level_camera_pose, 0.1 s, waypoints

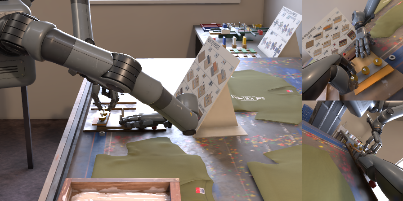R -28 680 1613, -26 95 18, -79 -32 53, 28, tips 58 103 74, 33 143 96, 6 153 102, -22 144 97. L -171 604 1742, 1 100 -1, -100 1 1, 17, tips 16 -30 123, 25 -63 124, 6 -63 125, -14 -43 56. Base. Camera 657, 0 32 95, 100 0 0
R493670653474595518421468553028t500500500i500500500m500500500r500500500 L457651686501600499400501501017t500500500i500500500m500500500r500500500 B500500500

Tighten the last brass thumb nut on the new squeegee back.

R493670653474595518421469553027t501500500m500499501r500499500 L458650686500600499401500483021t499503500i500498500m500497500
